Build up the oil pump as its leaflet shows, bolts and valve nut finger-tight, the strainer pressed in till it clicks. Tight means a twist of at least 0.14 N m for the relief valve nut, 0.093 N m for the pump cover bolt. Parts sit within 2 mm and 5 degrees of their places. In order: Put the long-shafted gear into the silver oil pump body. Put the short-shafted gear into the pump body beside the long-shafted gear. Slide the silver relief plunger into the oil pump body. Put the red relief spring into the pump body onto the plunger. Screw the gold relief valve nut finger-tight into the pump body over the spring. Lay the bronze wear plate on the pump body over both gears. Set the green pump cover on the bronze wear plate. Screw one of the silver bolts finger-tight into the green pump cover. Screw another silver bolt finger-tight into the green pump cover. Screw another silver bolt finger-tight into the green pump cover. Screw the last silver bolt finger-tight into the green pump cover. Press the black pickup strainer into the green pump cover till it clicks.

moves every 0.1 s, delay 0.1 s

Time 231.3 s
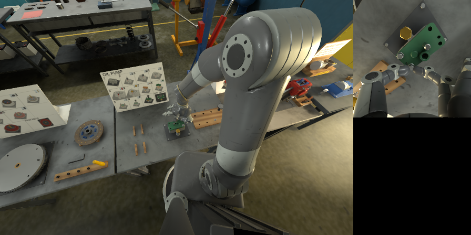C560 R506677348500600500425500566006t500483658i530620661m500512661r470620661e531528295 E508560

R500500499500554500500i500492506r500492506
R500500499500553500500t500507497i500492506r500492506
R500500499500553500500i500492505r500492505
R500500499500554500500i500492505r500492505
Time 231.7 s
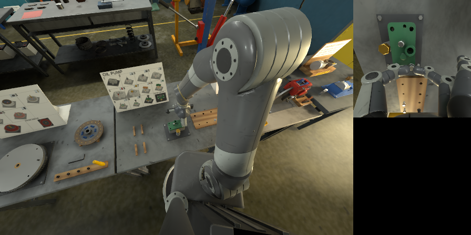C560 R507677348500600500498500600005t500484658i530611668m500512661r470611668e526528293 E508560

R500500499500554500500i500492505m500489494r500492505
R500500499500553500500i500492505r500492505
R499500499500553500500
R499500499500553499500
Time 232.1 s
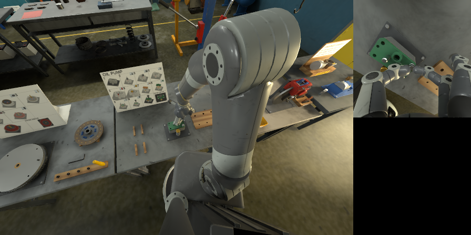C560 R507677348499600500573500568005t500484658i530602673m500513661r470602673e522528292 E508560

R499500499500553499500
R499500499500553500500
R499500499500553500500
R499500499500554500500e483502494
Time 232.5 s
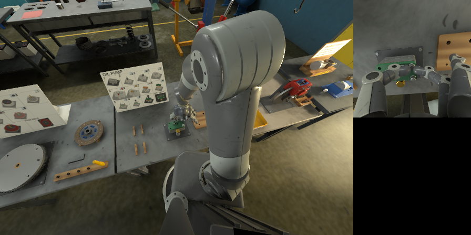C560 R507677348500600500600500492005t500484658i530600675m500513661r470600675e516529290 E508560

R499500500500554500500
R499500500500553500500
R499500500500553500500
R499500500500549500500
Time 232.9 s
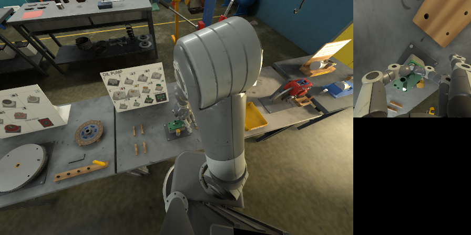C560 R507678347500600500560500420005t500484658i530600675m500513661r470600675e509530287 E508560

R499500500500530500500
R499500500500510500500
hold
hold
